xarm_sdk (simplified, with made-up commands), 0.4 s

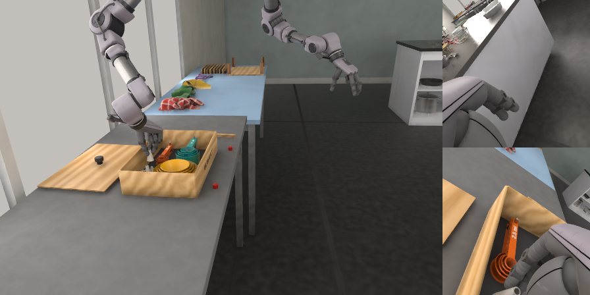R 47 -416 90, 1 1 -100, -43 90 0, 7, tips 14 35 125, 21 58 126, 5 57 125, -12 41 60, -27 39 53. L 331 400 211, 0 0 -100, -100 0 0, 96, tips 15 10 123, 26 -104 125, 5 -104 125, -11 -40 66, -27 -38 59. Base. Camera 1106 -954 573, -71 59 -38, 65 76 -4
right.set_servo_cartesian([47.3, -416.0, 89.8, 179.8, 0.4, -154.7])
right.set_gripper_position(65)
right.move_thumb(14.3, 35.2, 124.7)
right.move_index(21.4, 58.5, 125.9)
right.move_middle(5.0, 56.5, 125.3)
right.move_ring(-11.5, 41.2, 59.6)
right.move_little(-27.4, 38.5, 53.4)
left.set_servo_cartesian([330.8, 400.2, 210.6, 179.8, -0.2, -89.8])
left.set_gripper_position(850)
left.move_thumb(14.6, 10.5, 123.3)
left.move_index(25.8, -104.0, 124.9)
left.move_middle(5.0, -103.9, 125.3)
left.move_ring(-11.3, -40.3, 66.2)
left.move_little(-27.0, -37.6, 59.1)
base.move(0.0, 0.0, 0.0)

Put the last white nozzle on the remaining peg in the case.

right.set_servo_cartesian([47.8, -415.2, 85.5, 180.1, 0.2, -154.6])
right.set_gripper_position(0)
right.move_thumb(15.2, 41.0, 123.3)
right.move_index(21.4, 54.0, 124.3)
right.move_middle(5.0, 54.2, 124.3)
right.move_ring(-11.4, 41.3, 60.3)
right.move_little(-27.3, 38.6, 53.4)
left.set_servo_cartesian([330.7, 400.1, 210.5, 179.8, -0.2, -89.8])
left.move_thumb(14.8, 11.0, 123.4)
left.move_index(25.4, -104.2, 125.3)
left.move_middle(5.0, -103.2, 125.3)
left.move_ring(-11.3, -40.3, 66.3)
left.move_little(-27.1, -37.6, 59.2)
base.move(-0.1, 0.1, 0.0)
